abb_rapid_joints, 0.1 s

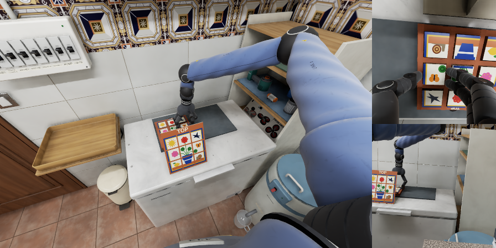R joints 97 34 -117 96 -64 4 56, 793 -192 52, 0 5 -100, -9 99 5, 54, tips 0 -39 177, 15 38 178, -15 38 178. Torso joints 783. Base. Camera 136 -26 750, 68 -18 -72, -25 -97 0
MoveAbsJ [96.9,34.0,-116.7,96.2,-64.4,4.2,56.4], vmax, fine, tool0;
g_MoveTo 54.1;
Set_thumb [0.0,-38.8,176.7];
Set_index [15.2,37.9,178.0];
Set_middle [-15.2,37.8,177.9];
Set_torso [782.8];
Set_base [0.0,0.0,0.0];

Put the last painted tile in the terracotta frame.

g_MoveTo 60.4;
Set_thumb [0.0,-41.7,176.8];
Set_index [15.2,40.4,178.0];
Set_middle [-15.2,40.2,177.9];
